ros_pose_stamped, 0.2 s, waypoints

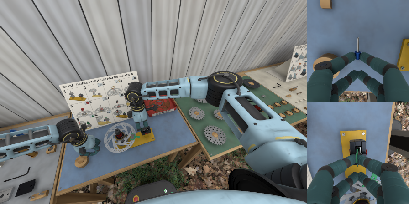R 413 -15 886, -16 -2 -99, -98 -9 16, 0, tips 18 -7 131, 19 4 129, -19 5 131, -19 -5 131. L 372 250 814, 0 0 -100, 11 -99 0, 5, tips 19 10 131, 19 -11 131, -19 -5 130, -19 5 130. Base. Camera 129 -17 1404, 64 -14 -76, -21 -98 0
right_pose: {position: {x: 0.4131, y: -0.0153, z: 0.8864}, orientation: {x: 0.736, y: -0.672, z: -0.054, w: 0.062}}
right_gripper: {position: 0.0000}
right_thumb: {thumb_x: 0.0185, thumb_y: -0.0070, thumb_z: 0.1305}
right_index: {index_x: 0.0186, index_y: 0.0036, index_z: 0.1288}
right_middle: {middle_x: -0.0186, middle_y: 0.0047, middle_z: 0.1306}
right_ring: {ring_x: -0.0186, ring_y: -0.0045, ring_z: 0.1307}
left_pose: {position: {x: 0.3721, y: 0.2497, z: 0.8140}, orientation: {x: -0.998, y: -0.057, z: -0.001, w: 0.001}}
left_gripper: {position: 0.0046}
left_thumb: {thumb_x: 0.0185, thumb_y: 0.0098, thumb_z: 0.1314}
left_index: {index_x: 0.0186, index_y: -0.0110, index_z: 0.1315}
left_middle: {middle_x: -0.0186, middle_y: -0.0051, middle_z: 0.1302}
left_ring: {ring_x: -0.0186, ring_y: 0.0053, ring_z: 0.1299}
base: {forward: 0.0000, left: 0.0000, turn_left: 0.000}

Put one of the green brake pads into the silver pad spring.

right_pose: {position: {x: 0.4114, y: -0.0130, z: 0.8905}, orientation: {x: 0.737, y: -0.671, z: -0.059, w: 0.060}}
right_thumb: {thumb_x: 0.0187, thumb_y: 0.0161, thumb_z: 0.1172}
right_index: {index_x: 0.0186, index_y: -0.0313, index_z: 0.0999}
right_middle: {middle_x: -0.0186, middle_y: -0.0308, middle_z: 0.1008}
right_ring: {ring_x: -0.0186, ring_y: 0.0333, ring_z: 0.0998}
left_pose: {position: {x: 0.3723, y: 0.2501, z: 0.8139}, orientation: {x: -0.998, y: -0.057, z: -0.001, w: 0.001}}
left_gripper: {position: 0.0000}
left_thumb: {thumb_x: 0.0185, thumb_y: -0.0060, thumb_z: 0.1237}
left_index: {index_x: 0.0176, index_y: 0.0132, index_z: 0.1184}
left_middle: {middle_x: -0.0186, middle_y: 0.0140, middle_z: 0.1191}
left_ring: {ring_x: -0.0186, ring_y: -0.0131, ring_z: 0.1190}
base: {forward: 0.0000, left: 0.0002, turn_left: 0.000}
